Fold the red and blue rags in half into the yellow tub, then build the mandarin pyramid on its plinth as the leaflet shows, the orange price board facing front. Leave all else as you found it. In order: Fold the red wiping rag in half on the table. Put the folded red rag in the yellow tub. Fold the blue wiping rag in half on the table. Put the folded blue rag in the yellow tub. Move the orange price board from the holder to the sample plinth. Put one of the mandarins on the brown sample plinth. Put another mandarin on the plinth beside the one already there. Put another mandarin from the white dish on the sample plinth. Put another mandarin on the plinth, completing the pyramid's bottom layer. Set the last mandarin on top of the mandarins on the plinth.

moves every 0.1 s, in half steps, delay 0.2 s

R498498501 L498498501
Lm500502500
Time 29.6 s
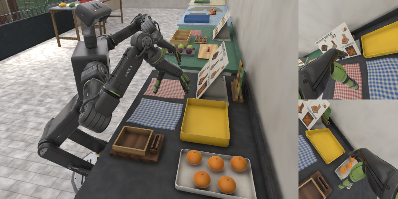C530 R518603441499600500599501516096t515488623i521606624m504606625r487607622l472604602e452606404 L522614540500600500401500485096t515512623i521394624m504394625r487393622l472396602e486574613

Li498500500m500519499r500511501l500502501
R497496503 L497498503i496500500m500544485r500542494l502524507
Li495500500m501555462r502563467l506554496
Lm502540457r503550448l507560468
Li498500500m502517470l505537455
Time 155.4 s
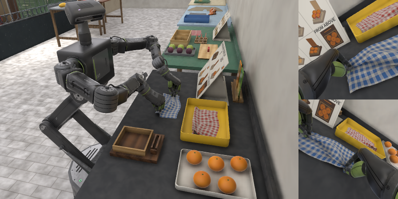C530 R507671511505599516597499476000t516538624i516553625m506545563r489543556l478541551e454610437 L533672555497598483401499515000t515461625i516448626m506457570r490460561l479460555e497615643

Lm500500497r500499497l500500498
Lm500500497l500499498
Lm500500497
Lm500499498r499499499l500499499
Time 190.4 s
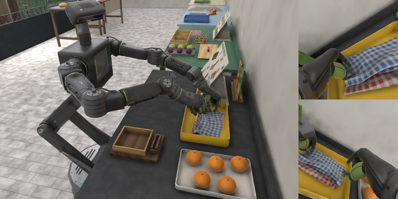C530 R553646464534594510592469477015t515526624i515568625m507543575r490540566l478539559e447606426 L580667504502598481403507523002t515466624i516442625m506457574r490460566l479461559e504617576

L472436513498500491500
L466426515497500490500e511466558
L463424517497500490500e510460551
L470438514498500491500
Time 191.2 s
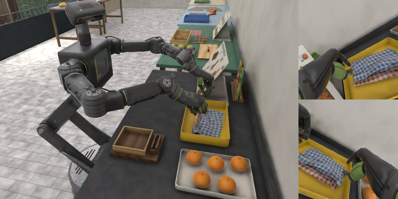C530 R553646464534594510592469477015t515526624i515568625m507543575r490540566l478539559e447607426 L571643508512597479404517523002t515466624i516442625m506457574r490460566l479461559e507605593

hold
L501518502501502504500t500506500i499493500
L506542501503502513500t500513500i499486500
L510564500504500520500
L513574500505500522500i500493500
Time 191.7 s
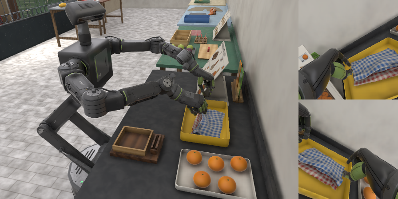C530 R553646464534594510592469477015t515526624i515568625m507543575r490540566l478539559e447606426 L571644508511597479404516524003t515467624i516440625m506457574r490460566l479461559e507605593

L511566501504500517500
L506546501504500512500
L501530502502500506500
L500526503
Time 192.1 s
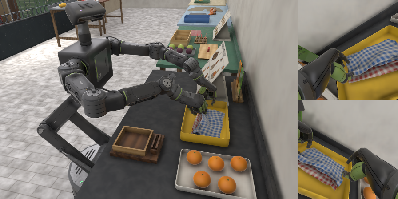C530 R553646464534594510592469477015t515526624i515568625m507543575r490540566l478539559e447607426 L573660507496598483403500524021t515478624i515428625m506457574r490460566l479461559e506612585

L500522503
L497518503
L497516503
L498516501
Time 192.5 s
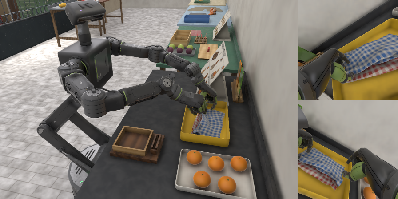C530 R553646464534594510592469477015t515526624i515568625m507543575r490540566l478539559e447606426 L574666507493598484403497524021t515478624i515428625m506457574r490460566l479461559e505615582

L498514501e497504493
L497512503e497498497
Le499502496
L498500504
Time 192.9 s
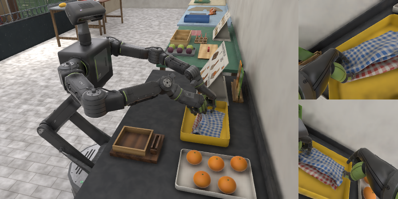C530 R553646464534594510592469477015t515526624i515568625m507543575r490540566l478539559e447606426 L574670507493598484403497524021t515478624i515428625m506457574r490460566l479461559e505617582

hold
hold
L498484504499500496500
L500472503498500494500
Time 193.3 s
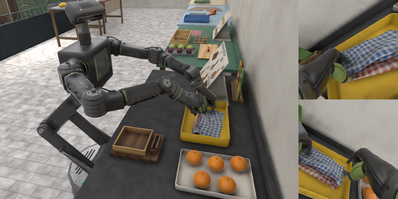C530 R553646464534594510592469477015t515526624i515568625m507543575r490540566l478539559e447606426 L574671507493598483403498524021t515478624i515428625m506457574r490460566l479461559e505617582

L506476501498500494500
L510490500
L507504499500500500500
L502512499
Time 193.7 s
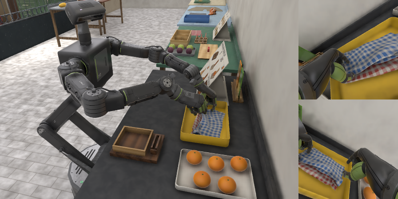C530 R553646464534594510592469477015t515526624i515568625m507543575r490540566l478539559e447606426 L575668507497598483403501524021t515478624i515428625m506457574r490460566l479461559e505616583

L498516501
L498514504
L497508503
Lt501506500i500494500
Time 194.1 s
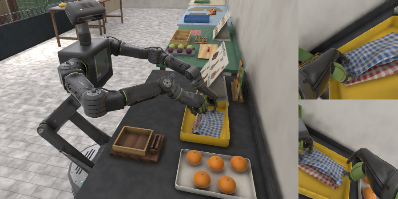C530 R553646464534594510592469477015t515526624i515568625m507543575r490540566l478539559e447606426 L576670506497598483403501524021t515478624i515428625m506457574r490460566l479461559e505617581

L500500503t501516500i500484500
L504500502t501518500i500482500
L504500502t500516499i500485499
L503500500t500510499i500491499
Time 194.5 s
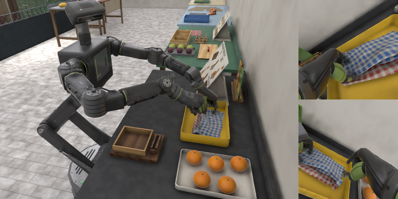C530 R553646464534594510592469477015t515526624i515568625m507543575r490540566l478539559e447606426 L576671507497598483403501524029t515484624i515422625m506457574r490460566l479461559e505618581

L504500502t499507499i499495499
L504498502t500494501i500506501r500500499
L504498502t500484501i501515501m500500497r500500497l500500498
L504498502t500497501i500505501m500499500r499500500l501500500
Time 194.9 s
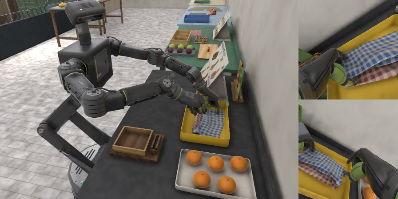C530 R553646464534594510592469477015t515526624i515568625m507543575r490540566l478539559e447606426 L578671506497598483403501524051t516498624i515408625m506457574r490460566l479461559e504618579

L503500500t500493500i500509500m500500499r500500499l500500499
L503500500t500489499i500514499m500500497r500500497l500500498
Lt500491499i500510499r500500497l501500497
Lt500493499i500508499m500500497r500500497
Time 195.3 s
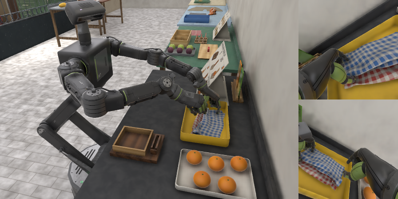C530 R553646464534594510592469477015t515526624i515568625m507543575r490540566l478539559e447606426 L579671506497598483403501524038t516490625i516417626m506456573r490460565l479461559e504618576

Lt500496499i500505499m500500497r500500497l501499498
Lt500498500i500503500m500500497
Lr500499499l500499499
Lm500500501
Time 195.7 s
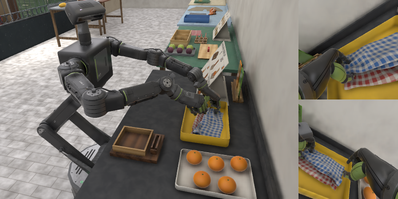C530 R553646464534594510592469477015t515526624i515568625m507543575r490540566l478539559e447606426 L580671506497598482403501524022t516479624i515428625m506456569r490460561l479461555e503618576

L498500504m500500502r500500501l500500501
Lm500500503r500500502l500500502
hold
L497498503m500500502r500500502
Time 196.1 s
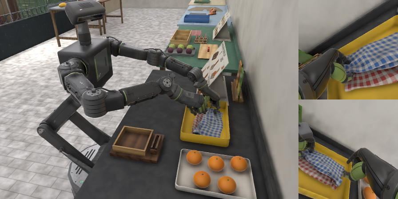C530 R553646464534594510592469477015t515526624i515568625m507543575r490540566l478539559e447606426 L580671506497598482403501524021t516479624i516430625m506456569r490459561l479460555e503618576

L497490503t499500500i499499500m500500502r500500502l500500501
L497478503t499501500i499497500m500500502l500500502
L495460504t500502500m500500502r500500502
L489442506499500498500t500502500i500498500m500500502
L474424513498500494500m500500502r500500502l500501501e517462553
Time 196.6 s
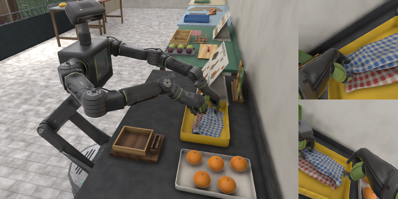C530 R553646464534594510592469477015t515526624i515568625m507543575r490540566l478539559e447606426 L580670506497598483403501524021t515479624i515428625m506456571r490459564l479460557e503617576

L458416518497500490500r500501501e520456572
L452414523497500487500m500500501
L452420523497500487500l500500501
L461436519497500490500
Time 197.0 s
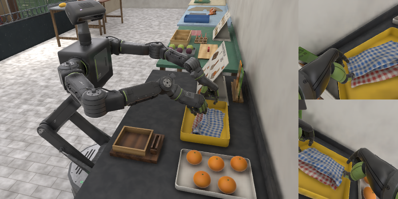C530 R553646464534594510592469477015t515526624i515568625m507543575r490540566l478539559e447606426 L575655508501598481403506524024t515480624i515426625m506457574r491460566l478461559e507609587

L473458511498500494500
L487478506
hold
hold
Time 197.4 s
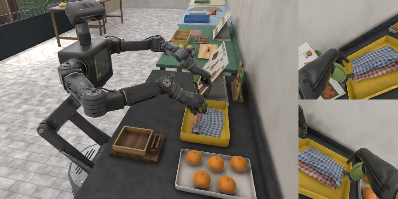C530 R553646464534594510592469477015t515526624i515568625m507543575r490540566l478539559e447606426 L567641511510597480404514523024t515480624i515426625m506457574r490460566l478461560e508604598

hold
R484484500498502501500 L486488509
R468468498 L474476516503498500500
R449450495496504501500 L462462526504496499500
